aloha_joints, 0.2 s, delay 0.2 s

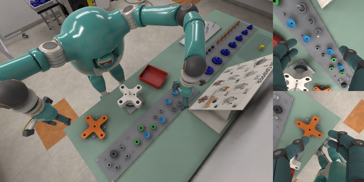R joints 118 99 -61 112 -65 106 4, 420 -333 233, 0 1 -100, -73 -68 -1, 39, tips 0 -28 145, 12 28 147, -12 27 147. L joints 130 56 -90 75 -71 90 18, 599 155 154, 0 0 -100, 88 -47 0, 89, tips 0 54 145, 12 -52 147, -12 -53 146. Torso joints 372. Base. Camera 745 -158 756, -43 25 -87, 57 82 -5
[2.273, 0.973, -1.570, 1.310, -1.234, 1.572, 0.317, 0.71, 0.000, 0.054, 0.145, 0.012, -0.052, 0.147, -0.012, -0.053, 0.146, 2.056, 1.721, -1.071, 1.962, -1.141, 1.853, 0.061, 0.31, 0.000, -0.028, 0.145, 0.012, 0.028, 0.147, -0.012, 0.027, 0.147, 0.372, 0.000, 0.000, 0.000]

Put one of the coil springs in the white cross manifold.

[2.272, 0.972, -1.570, 1.308, -1.234, 1.572, 0.315, 0.71, 0.000, 0.054, 0.145, 0.012, -0.052, 0.147, -0.012, -0.053, 0.146, 2.033, 1.687, -1.079, 1.937, -1.171, 1.833, 0.020, 0.34, 0.000, -0.030, 0.145, 0.012, 0.028, 0.147, -0.012, 0.029, 0.147, 0.372, 0.000, 0.000, 0.000]
